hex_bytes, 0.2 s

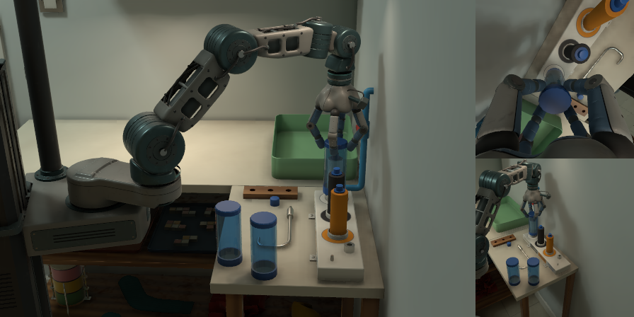R 232 620 1507, -1 100 -1, -96 -1 29, 52, tips 0 -35 157, 36 0 157, 0 36 157, -35 0 157. Base. Camera 812, -1 40 92, 100 3 0

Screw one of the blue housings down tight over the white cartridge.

80080082F800800800C50800800800800800800800800800800800800800800800
